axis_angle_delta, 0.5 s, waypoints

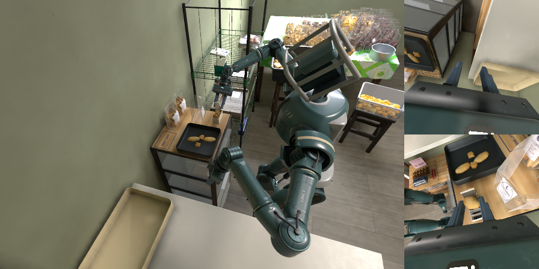R 474 -215 985, 14 70 -70, 98 -19 0, 33. L 393 304 1048, 41 -4 -91, 9 100 0, 42. Base. Camera 237 780 1874, 23 -63 -74, -96 -26 -8

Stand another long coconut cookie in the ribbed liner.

right position: 0.1 0.3 -3.5; rotation: -0.27 -0.96 0.00 0.1; gripper: 3.1
left position: 0.1 0.0 0.1
base: 0.0 0.0 0.0
